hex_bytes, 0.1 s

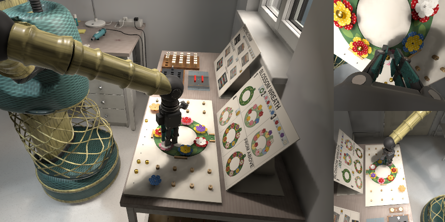R 13 635 643, 0 100 0, 41 0 -91, 19. Camera 694, 0 61 79, 100 0 0

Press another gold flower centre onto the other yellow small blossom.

74B8567D5800800800D59
